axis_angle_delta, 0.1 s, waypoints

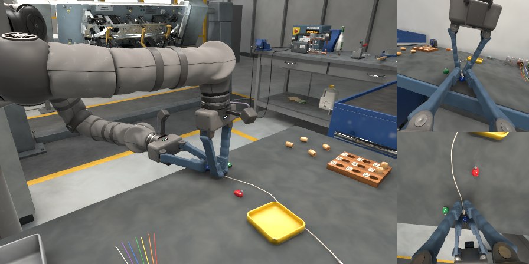R 634 118 14, 8 -2 -100, -42 -91 -2, 4. L 594 136 19, 89 -45 0, -45 -89 0, 14. Camera 711 -444 359, -20 90 -40, 98 22 0

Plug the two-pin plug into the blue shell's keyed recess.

right position: -0.4 0.2 0.0; rotation: -0.38 -0.93 -0.01 1.9; gripper: 0.0
left position: 0.0 0.0 0.0; rotation: 0.32 0.56 -0.76 0.8; gripper: 0.5
